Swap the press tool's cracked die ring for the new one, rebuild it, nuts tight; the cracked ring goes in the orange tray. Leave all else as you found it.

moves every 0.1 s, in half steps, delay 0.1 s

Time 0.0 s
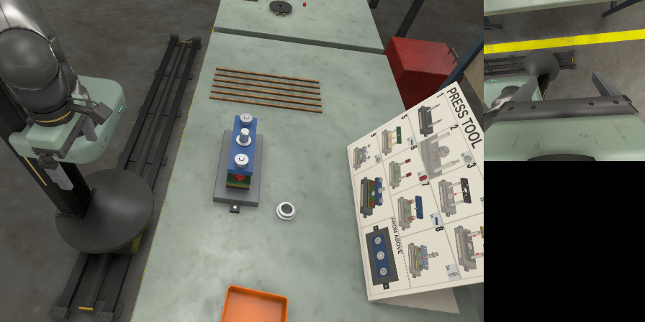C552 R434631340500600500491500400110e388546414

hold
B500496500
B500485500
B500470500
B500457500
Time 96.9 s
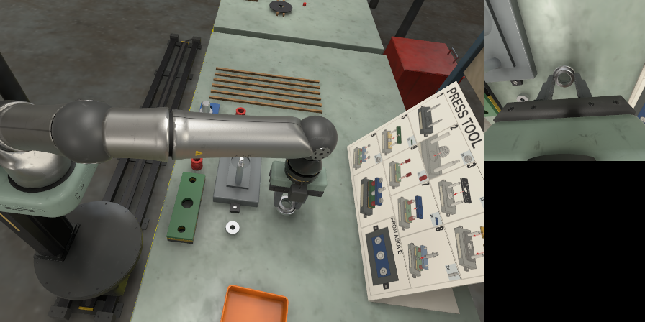C552 R542656337500600500600500491039e453594327

R454414548
R447422556
R442434564
R437448567
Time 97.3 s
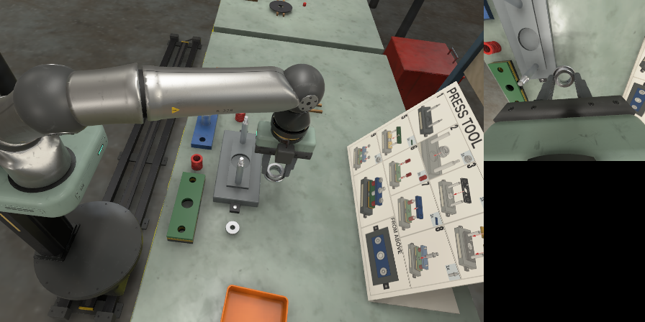C552 R532638349501600500600499491039e444581330

R435476568
R441510565e462466506
R455550549e479486496
R469578534
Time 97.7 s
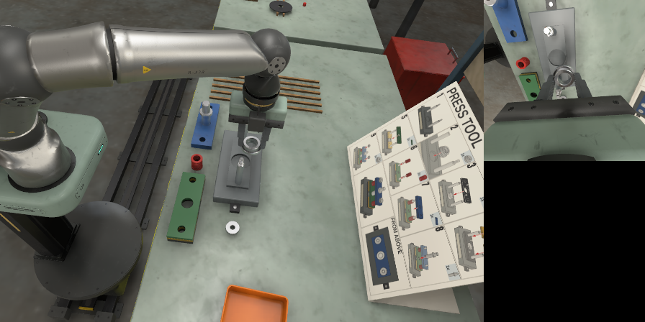C552 R519636363501600500600499491039e434571333

R483578519
R492560507
R498532501
hold
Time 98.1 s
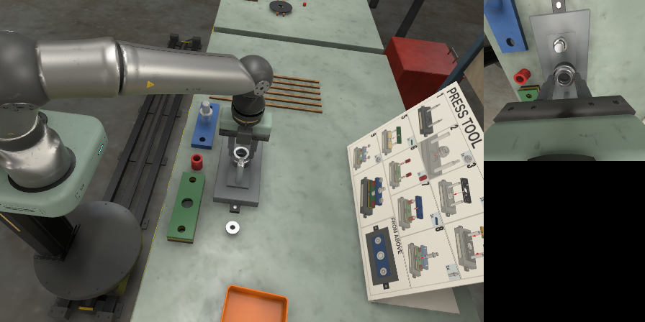C552 R515651366500600500600500491039e434571332

hold
hold
R500506500
R500514500
R500518500
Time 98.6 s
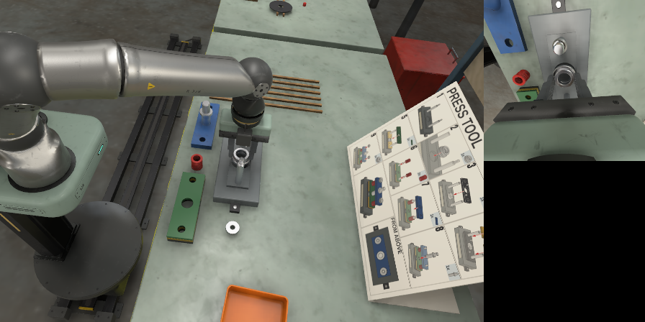C552 R515652366500600500600500491039e435572331

R500518500
R500516500
R500510500
hold
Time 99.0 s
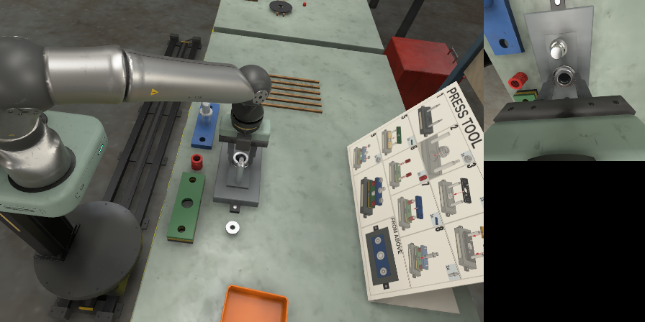C552 R516656366500600500600500491039e436573331

R500500500
hold
hold
R500502500500500500517
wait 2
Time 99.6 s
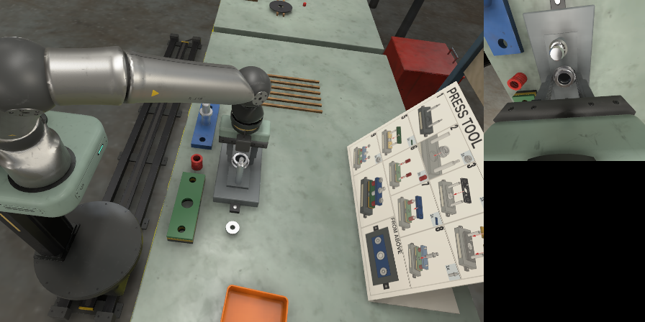C552 R516656366500600500600500491056e436573331

hold
R500488500
R500468500
R496444498
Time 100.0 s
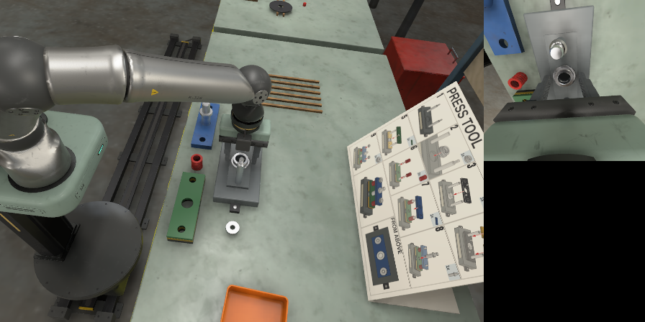C552 R516655366500600500600500491056e436573331

R492424493e476480502
R483414482500500500517
R472418468
R458434455
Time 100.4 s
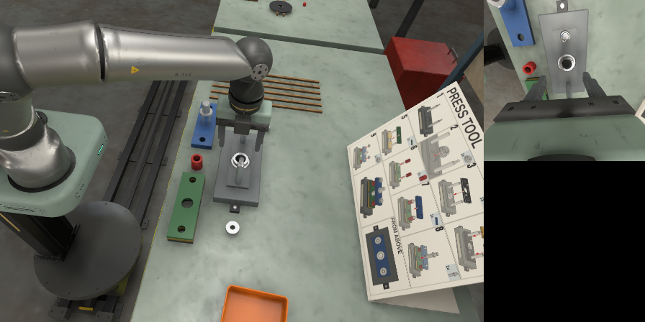C552 R513638363501600500600499491073e430568332

R443460443
R437488435
R436514433e431482485
R439536436e441490481
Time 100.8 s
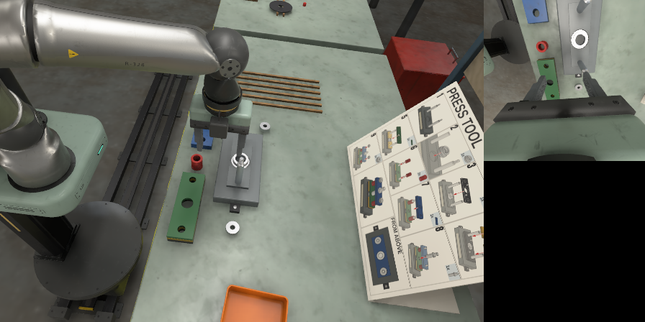C552 R500631351501600500600499491073e414561331

R444550440
R450562450
R460574459
R470572469
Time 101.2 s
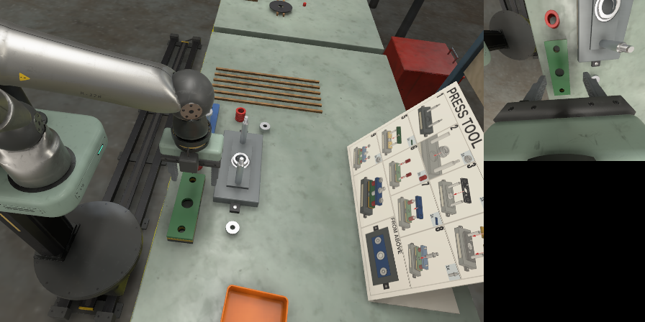C552 R489643339500600500600500491073e403559327

R483558482
R494536494
R500516500
hold
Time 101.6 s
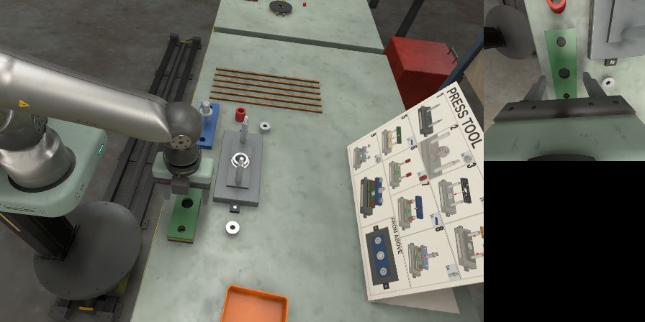C552 R485654335500600500600500491073e402561324

hold
R500516500
R500532500
R500538500
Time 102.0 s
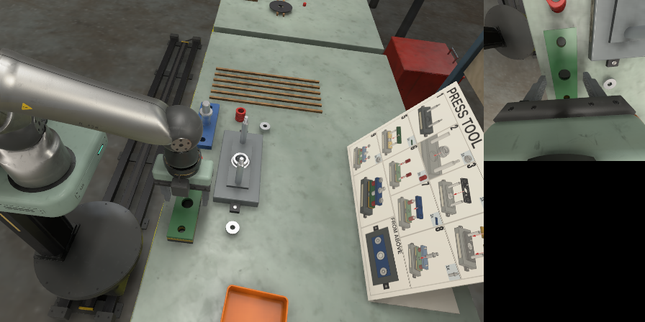C552 R485657335500600500600500491073e403561324

R498536501e514514485
R500528500
R500520500
R500510500
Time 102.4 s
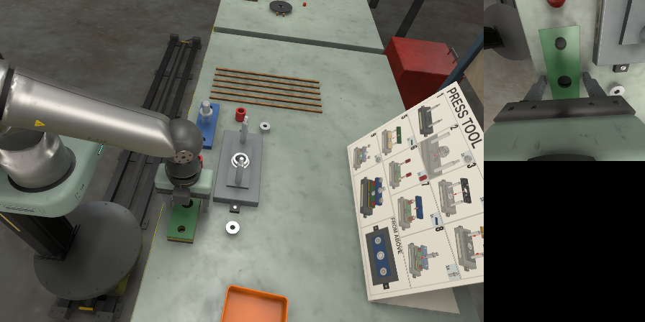C552 R485664335500600500600500491073e406564321

hold
hold
R500500500500500500460
R500500500500500500460
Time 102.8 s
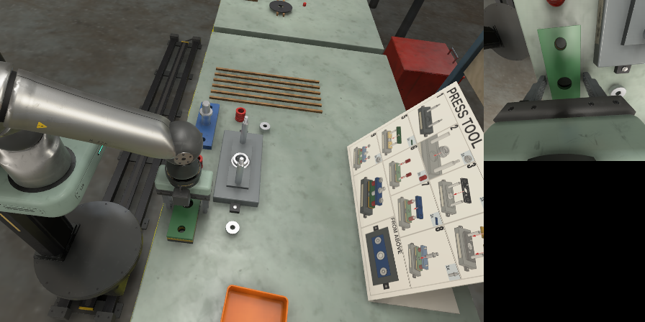C552 R485665335500600500600500491073e406564320

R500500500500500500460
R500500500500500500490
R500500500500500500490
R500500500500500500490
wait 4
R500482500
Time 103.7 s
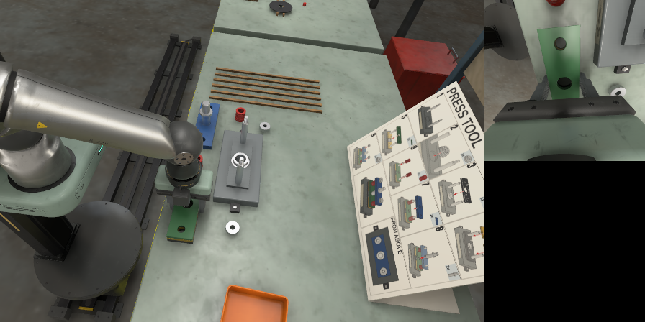C552 R485665335500600500600500491056e406564320

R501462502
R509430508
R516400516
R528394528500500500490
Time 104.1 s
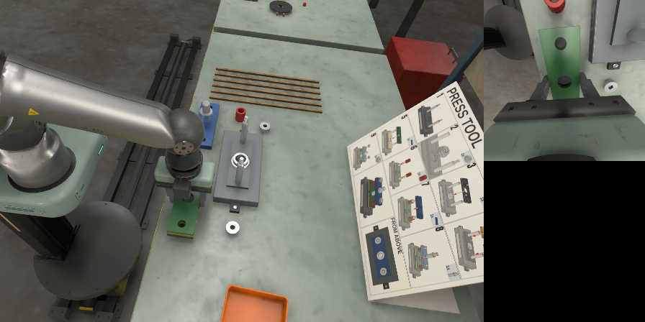C552 R487655336500600500600500491057e404562323

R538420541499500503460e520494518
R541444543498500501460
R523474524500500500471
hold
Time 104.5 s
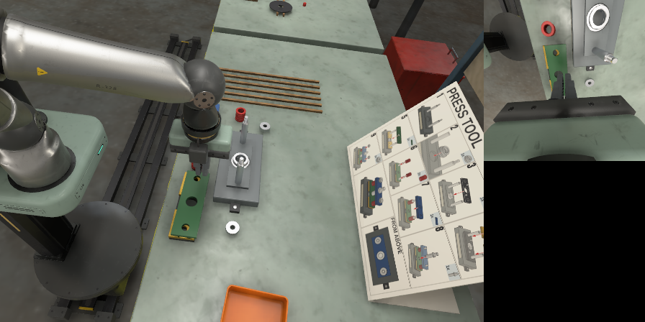C552 R494638344500600500600500491000e407560328

hold
hold
R500500500500500500540
R500500500500500500540
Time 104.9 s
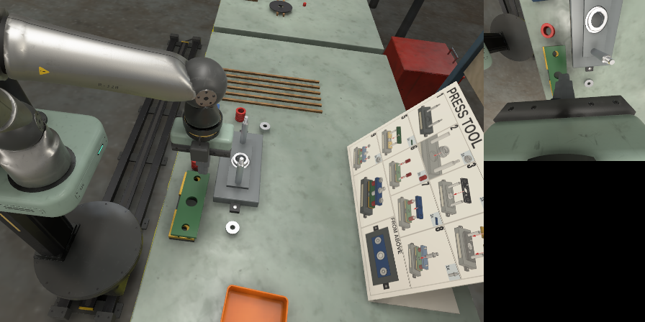C552 R494639344500600500600500491003e407560328

R500500500500500500540
R500500500500500500533
hold
hold
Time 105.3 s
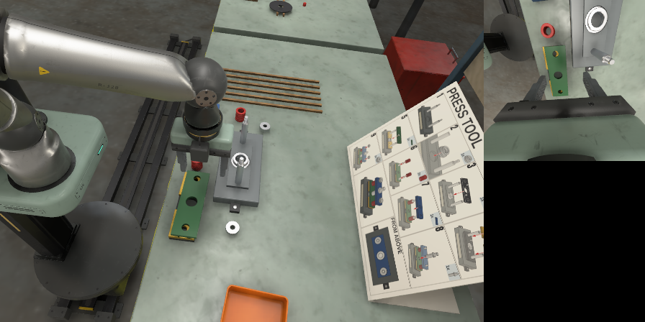C552 R494639344500600500600500491073e407560328

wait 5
R499500498
hold
hold
R499502498
R492514491
R484530481
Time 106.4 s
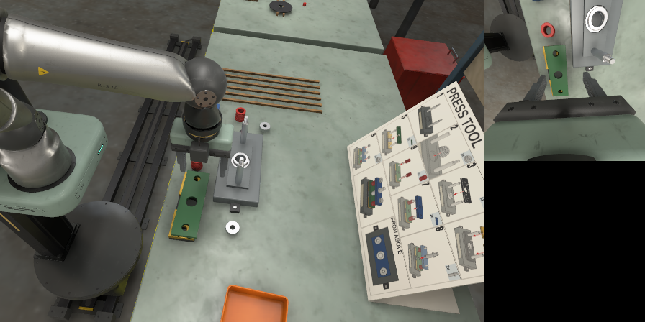C552 R494639344500600500600500491073e407560328

R478548471500502500500
R475560468
R479556475500502500500
R486542485
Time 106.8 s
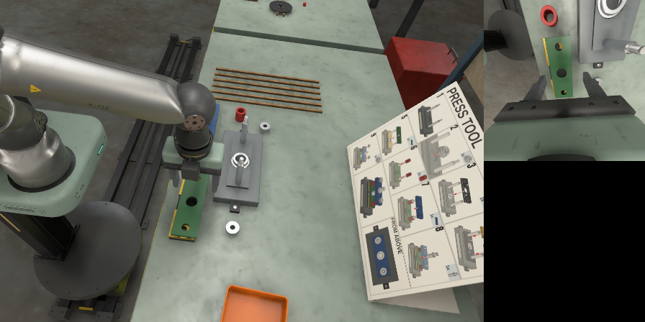C552 R489648338500600500600500490073e405561325

R494522494
R499508498
hold
hold
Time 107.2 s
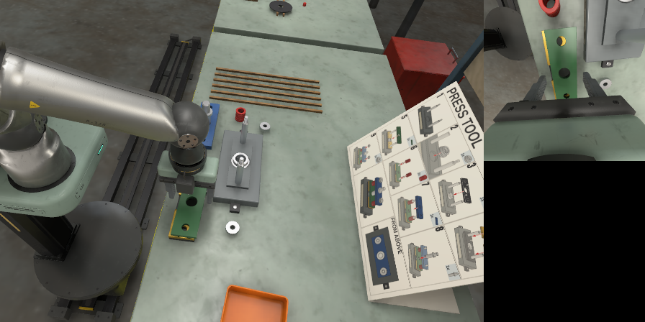C552 R488654336500600500599500490073e405562324

R500516500
R501532502
R501530502
R500518500
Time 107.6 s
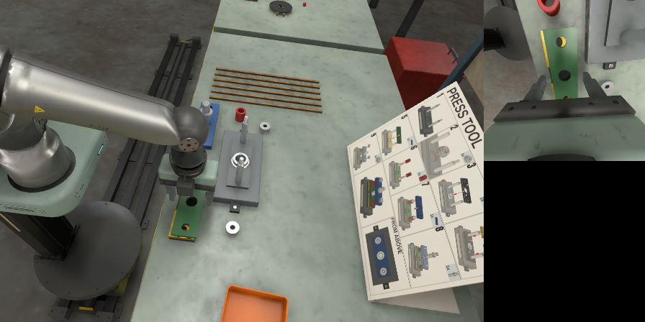C552 R488658336500600500599500490073e406562323

hold
hold
R500500500500502500460
R500500500500502500460
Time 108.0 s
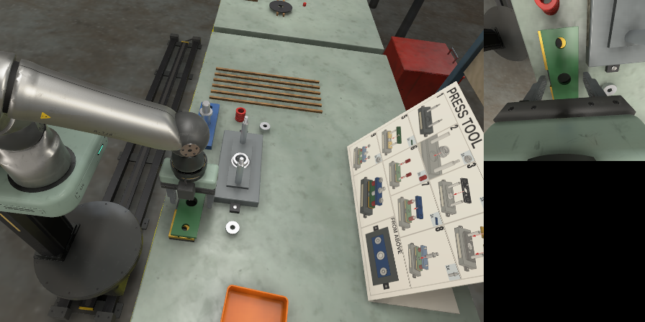C552 R488660336500600500599500490073e407563322

R500500500500500500460
R500500500500500500490
R500500500500500500490
R500500500500500500490
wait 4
R500496500
R500494500
R493494500500498500500
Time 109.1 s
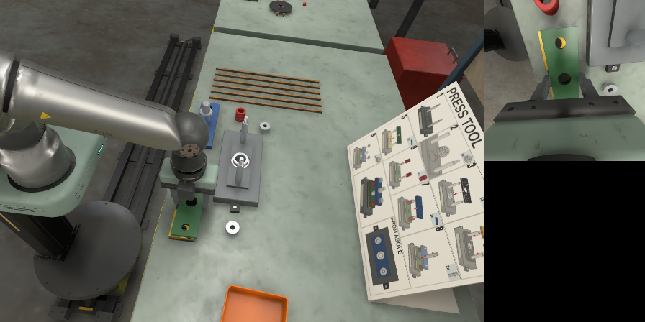C552 R488660336500600500599500489056e407563322

R487496498499496498500
R490500499
R497502499500500500517e498504492
hold
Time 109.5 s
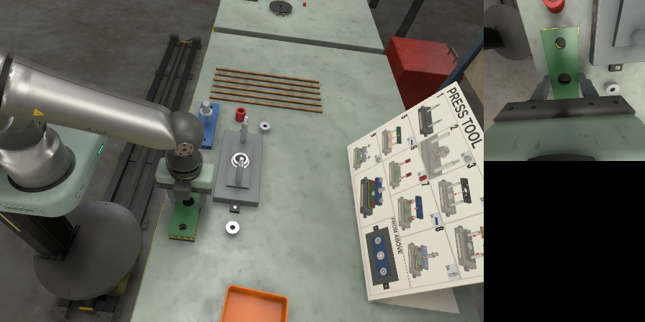C552 R486660336500600500600500491056e405562323

hold
hold
hold
hold
R500510500500498500500
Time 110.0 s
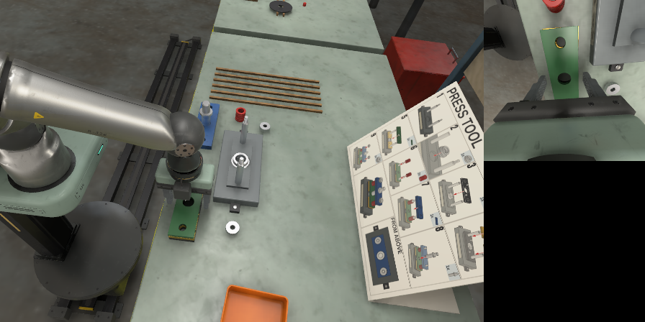C552 R486660336500600500600500491073e405563322

R500518500
R500520500
R498516501
R500510500
